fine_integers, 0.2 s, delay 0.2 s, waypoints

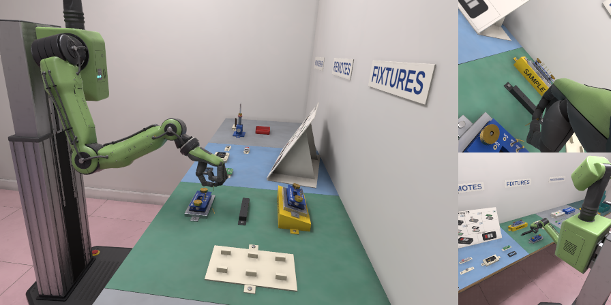R 577 -265 70, 14 -23 -96, 99 0 14, 0, tips 18 38 106, 19 52 108, 6 43 71, -10 40 64. Base. Camera 646 -1129 475, -3 95 -31, 100 4 4
57707,-26482,6960,20570,20141,-901,0,1756,3789,10633,1931,5202,10767,645,4314,7127,-988,4020,6391,0,0,0

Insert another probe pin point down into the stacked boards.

55413,-25054,5119,20417,20394,-717,0,1775,3848,10533,1946,5185,10777,636,4305,7243,-990,4021,6382,1,0,-2
